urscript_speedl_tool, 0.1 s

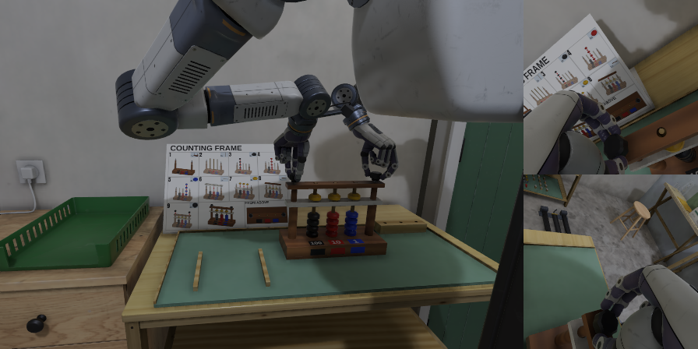R 319 183 753, 0 100 0, 80 0 -59, 27, tips 15 25 124, 24 67 125, 6 66 125, -10 40 66, -22 39 59. L 92 183 722, 0 100 0, 23 0 -97, 22, tips 15 -29 124, 23 -66 125, 6 -66 125, -10 -43 56, -22 -42 51. Base. Camera 411, 0 25 97, 100 -2 0

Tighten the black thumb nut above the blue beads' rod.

speedl(in_tool([0.000, 0.000, 0.000, 0.01, 0.00, 1.66]), a=5) # right
rq_move(189) # right
set_thumb([0.000, 0.000, 0.000]) # right
set_index([0.000, -0.015, 0.000]) # right
set_middle([0.000, -0.014, 0.000]) # right
set_ring([0.000, 0.000, 0.000]) # right
set_little([0.000, 0.000, 0.000]) # right
speedl(in_tool([0.000, 0.000, 0.000, -0.01, 0.00, 1.66]), a=5) # left
rq_move(236) # left
set_thumb([0.000, 0.000, 0.000]) # left
set_index([0.000, 0.000, 0.000]) # left
set_middle([0.000, 0.000, 0.000]) # left
set_ring([0.000, 0.000, 0.000]) # left
set_little([0.000, 0.000, 0.000]) # left
set_base([0.000, 0.000, 0.00])
